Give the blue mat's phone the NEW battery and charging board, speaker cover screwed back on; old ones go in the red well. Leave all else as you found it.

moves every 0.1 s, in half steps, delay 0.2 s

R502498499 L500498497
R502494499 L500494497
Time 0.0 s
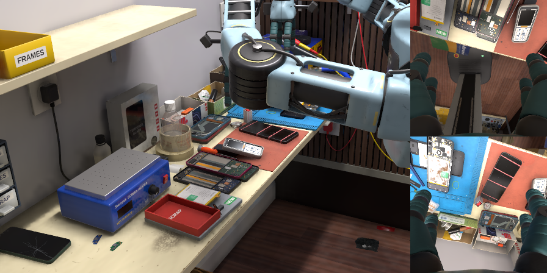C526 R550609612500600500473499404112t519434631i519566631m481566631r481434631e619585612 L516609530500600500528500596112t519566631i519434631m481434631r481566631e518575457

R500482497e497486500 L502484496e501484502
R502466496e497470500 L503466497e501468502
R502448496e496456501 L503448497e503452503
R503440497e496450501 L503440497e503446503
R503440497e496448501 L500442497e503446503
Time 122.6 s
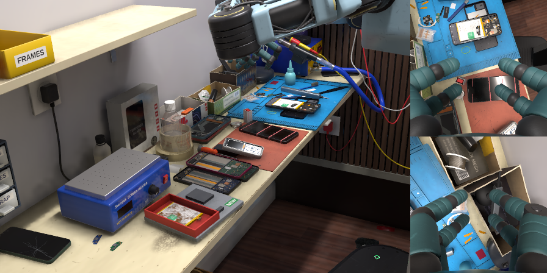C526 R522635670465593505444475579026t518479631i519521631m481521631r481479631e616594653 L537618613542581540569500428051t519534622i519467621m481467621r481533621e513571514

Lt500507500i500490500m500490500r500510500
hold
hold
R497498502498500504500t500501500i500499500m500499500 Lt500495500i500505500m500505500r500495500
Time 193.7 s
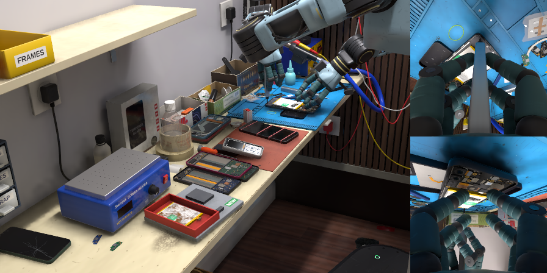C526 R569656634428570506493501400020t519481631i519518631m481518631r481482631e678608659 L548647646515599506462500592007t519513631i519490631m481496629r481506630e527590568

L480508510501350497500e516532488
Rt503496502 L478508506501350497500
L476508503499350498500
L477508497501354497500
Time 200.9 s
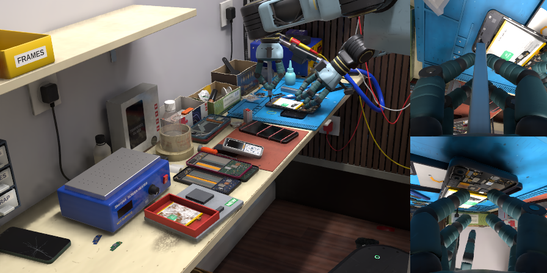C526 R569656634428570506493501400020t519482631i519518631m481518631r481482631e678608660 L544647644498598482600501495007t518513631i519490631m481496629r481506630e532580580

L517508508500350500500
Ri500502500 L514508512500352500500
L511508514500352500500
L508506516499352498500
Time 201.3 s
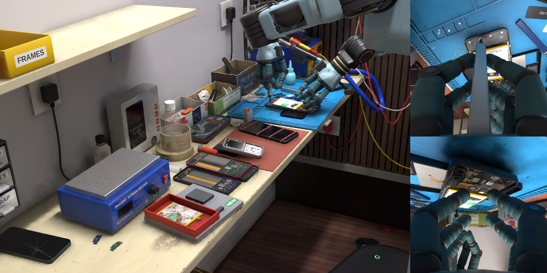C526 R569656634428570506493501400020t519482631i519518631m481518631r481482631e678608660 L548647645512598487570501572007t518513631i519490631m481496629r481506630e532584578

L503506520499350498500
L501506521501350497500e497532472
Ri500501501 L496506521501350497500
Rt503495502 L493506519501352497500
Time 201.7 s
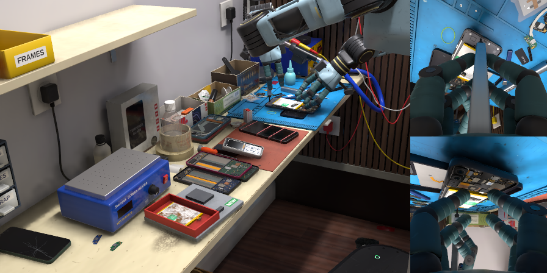C526 R569656634428570506493502400020t519482631i519519631m481518631r481482631e678608660 L550647648517599500492501600007t518513631i519490631m481496629r481506630e530588574

L487506517501352497500
L485506514501352497500
L481506511501350497500
L481506507502350499500
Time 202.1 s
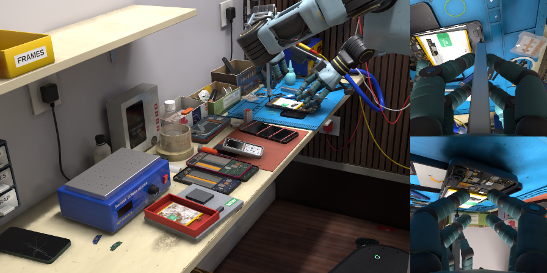C526 R569656634428570506493502400020t519482631i519518631m481518631r481482631e678608659 L548647652511598513421501561007t518513631i519490631m481496629r481506630e530592569

L478506502502350499500
L480506498502356499500
L481506495502374499500
Ri500501500 L485506495500400500500
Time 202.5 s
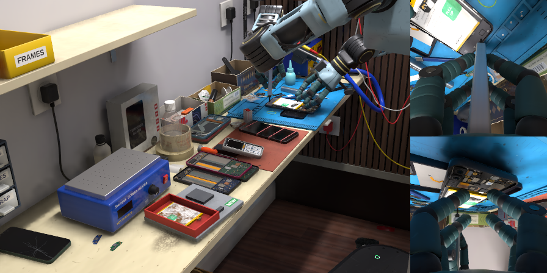C526 R569656634428570506493501400020t519482631i519518631m481518631r481482631e678608659 L545647653497598518402501480007t518513631i519490631m481496629r481506630e532596568

L491502496500438500500
L495496499500472500500e511508503
L501492502500512500500
L505490504500548500500i499524487
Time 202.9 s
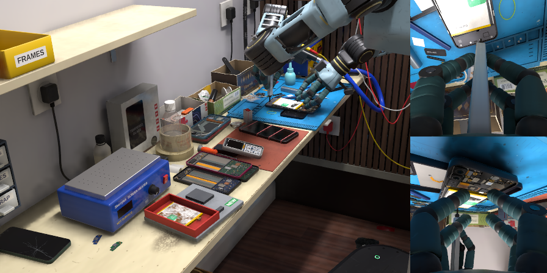C526 R569656634428570506493502400020t519482631i519518631m481518631r481482631e678608659 L543647653489598514425501434007t518513631i519490631m481496629r481506630e535598569

L512492504501590502500t501484493i499524487
L515496505500622500500i499524487
Ri500500501 L520498502500642500500i499524487
L521498499500650500500i499524487
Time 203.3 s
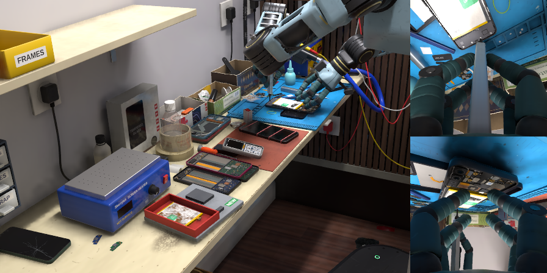C526 R569656634428570506493502400020t519482631i519518631m481518631r481482631e678608659 L544645653493598517409501459007t518513631i519490631m481496629r481506630e534598569

L520498495500652500500i499524487
L518500491499654498500i499524487
L513500487499654498500i499524487
L510500482499654498500i499524487
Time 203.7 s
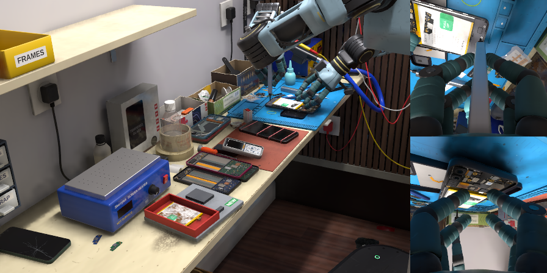C526 R569656634429570506493501400020t519482631i519518631m481518631r481482631e678608659 L548645652508598516409501542007t519513631i519490631m481496629r481506630e530594568

Rt503496501 L505500478502652499500i499524487
L501500478502652499500i499524487
Ri500501500 L498500478500654500500i499524487
L495500480500654500500i499524487e513478532
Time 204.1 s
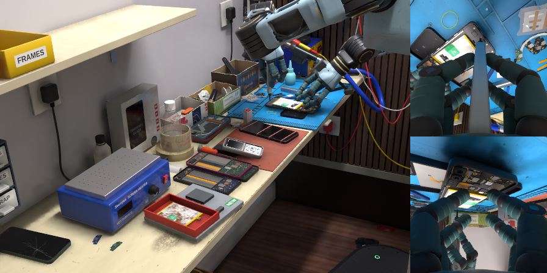C526 R569656634428570506493501400020t519482631i519518631m481518631r481482631e678608659 L550645649517598504474501597007t519513631i519490631m481496629r481506630e529589571

L490498483500654500500i499524487e514480531
L484500486498654501500i499524487
Rt503496502 L481500488498654501500i499524487
L479500492498652501500i499524487
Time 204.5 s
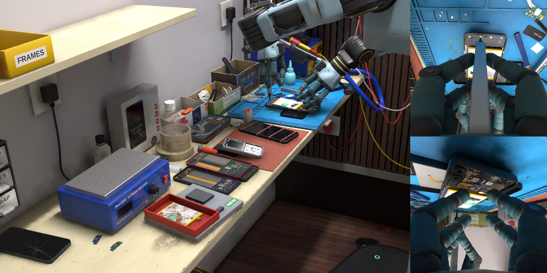C526 R569656634428570506493501400020t519482631i519518631m481518631r481482631e678608659 L548645645514598489558501581007t519513631i519490631m481496629r481506630e531585576

L478500495500652500500i499524487
L477500500500652500500i499524487
L477502505500654500500i499524487
L478500511498654501500i499524487
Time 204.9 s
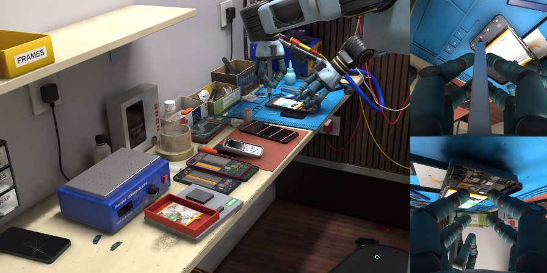C526 R569656634428570506493501400020t519482631i519518631m481518631r481482631e678608659 L544645644500598482600502507007t519513631i519490631m481496629r481506630e532581580

L481500514498654501500i499524487
L484500517498652501500i499524487
Ri500500501 L487500517499652498500i499524487
L494502518499644498500i499524487e480490482
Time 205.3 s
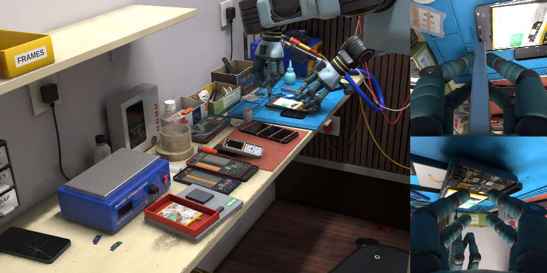C526 R569656634428570506493501400020t519482631i519518631m481518631r481482631e678608659 L541645646485598489569502427007t519513631i519490631m481496629r481506630e531577580

L497504511500604500500i499524487
Rt503496502 L501508506i499524487
L500512500i499524487
L498514501500506500500i499524487
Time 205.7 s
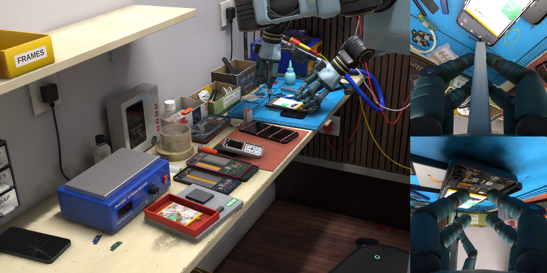C526 R569656634428570506493501400020t519482631i519518631m481518631r481482631e678608659 L540646649482598501502502400007t519513631i519490631m481496629r481506630e527575578

Rt503496502 L498512501i499524487
Li499524487
Li499524487
Ri500501500 Li499524487
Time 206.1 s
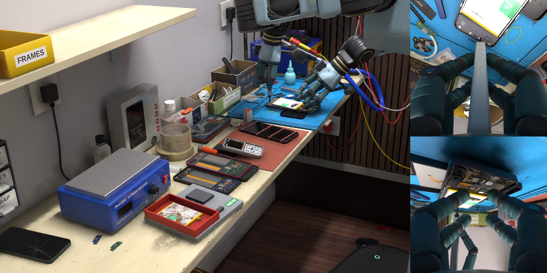C526 R569656634428570506493501400020t519482631i519518631m481518631r481482631e678608659 L540647649482598502497502400007t519513631i519490631m481496629r481506630e527576577

Li499524487
Li499524487
L498508497500486500500
Rt503496502 L497508495498464501500
L498508489498430501500
L501506486498396501500
L505508481500370500500
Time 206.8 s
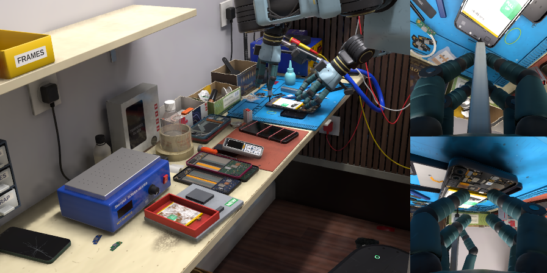C526 R569656634428570506493502400020t519482631i519518631m481518631r481482631e678608659 L540647649482598501503502400007t519513631i519490631m481496629r481506630e527576577

L509508480500356500500
L513508483498352501500
L517508485498350501500
Rt503496501 L519508489498350501500
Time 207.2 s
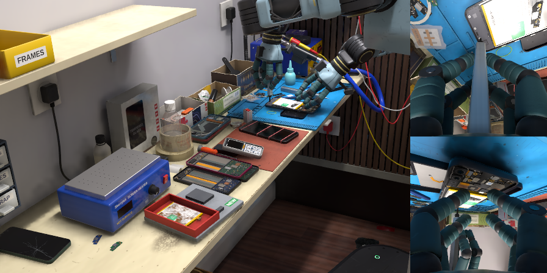C526 R569656634428570506493502400020t519482631i519518631m481518631r481482631e678608659 L541647646486598490563501422007t519513631i519490631m481496629r481506630e530578579

L519508493498350501500e511528498
L520508497497350499500e509530495
L521506504497350499500
L520506506497350499500i499524487
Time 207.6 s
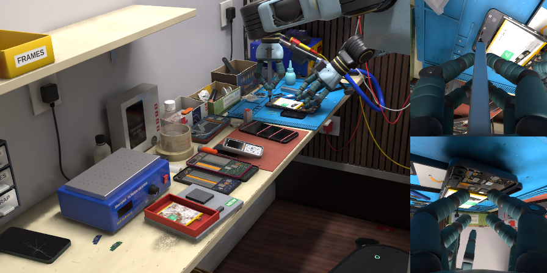C526 R569656634428570506493501400020t519482631i519518631m481518631r481482631e678608659 L544647644498598483600501495007t519513631i519490631m481496629r481506630e532581580

L517506513497350499500i499524487
L514506515497350499500i499524487
L511506519499350498500i499524487
L505506520499350498500i499524487
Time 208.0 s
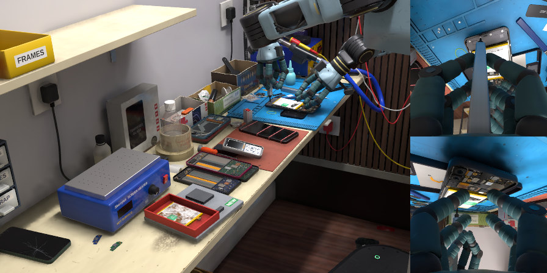C526 R569656634428570506493501400020t519482631i519518631m481518631r481482631e678608659 L548647644512598487570501572007t519513631i519490631m481496629r481506630e532585577

L502506522499350498500i499524487
L497506523499350498500i499524487e497532472
L494506520499352498500i499524487e501534471
Rt503497502 L490504518501352497500i499524487
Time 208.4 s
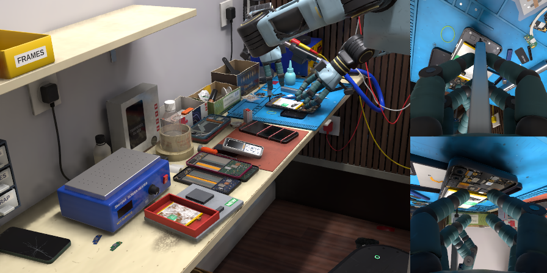C526 R569656634428570506493501400020t519482631i519518631m481518631r481482631e678608659 L550647648518598500492501600007t519513631i519490631m481496629r481506630e530589573

L484504517501350497500i499524487
L482504513501350497500i499524487
L480506510501350497500i499524487
L480506505502350499500i499524487
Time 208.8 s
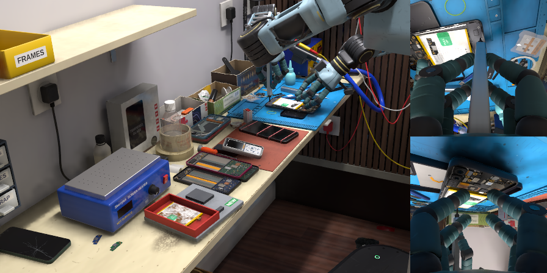C526 R569656634428570506493501400020t519482631i519518631m481518631r481482631e678608659 L549647652512598514421501561007t519513631i519490631m481496629r481506630e530593569

L478506502502350499500i499524487
L479506496502362499500i499524487
L484508496500386500500i499524487
L488504496500418500500i499524487
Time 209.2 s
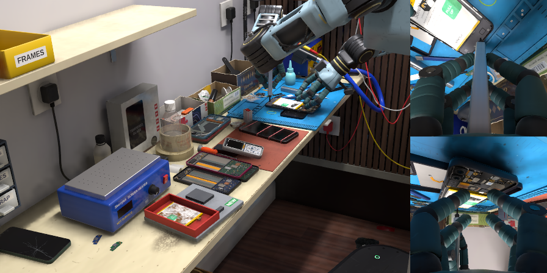C526 R569656634428570506493502400020t519482631i519518631m481518631r481482631e678608659 L545647654498598518402501481007t519513631i519490631m481496629r481506630e533597568

L493498497i499524487
L497494499500492500500i499524487
L502490503500530500500i499524487
L508490505500570500500i499524487
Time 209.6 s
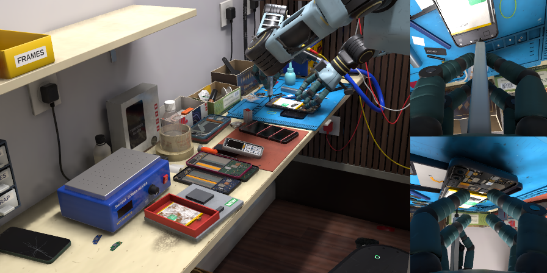C526 R569656634428570506493501400020t519482631i519518631m481518631r481482631e678608659 L542647653489598515425501434007t519513631i519490631m481496629r481506630e536599569

Rt503496501i500499500 L513494506500606500500i499524487
L518498503500632500500i499524487
L521498499502646499500i499524487
Rt503496502 L522498494502652499500i499524487
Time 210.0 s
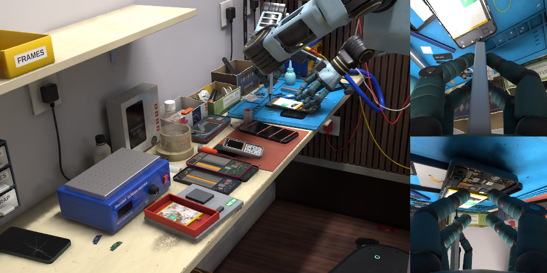C526 R569656634428570506493501400020t519482631i519518631m481518631r481482631e678608659 L544645654494598517409501459007t519513631i519490631m481496629r481506630e533597569

L521498492500654500500i499524487e491480508
L519500489500654500500i499524487
L515500486499654498500i499524487
L510500482499654498500i499524487
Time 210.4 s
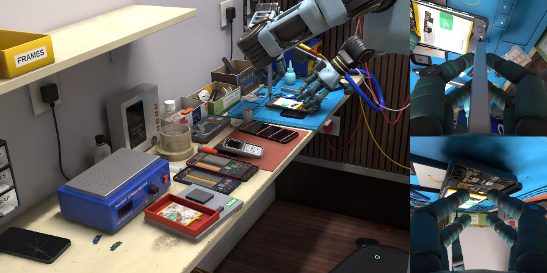C526 R569656634429570506493501400020t519482631i519518631m481518631r481482631e678608659 L548645653509598516409501542007t519513631i519490631m481496629r481506630e530593568

L505500478500654500500i499524487
L500500477500652500500i499524487
L495500477500652500500i499524487
L489500478500652500500i499524487
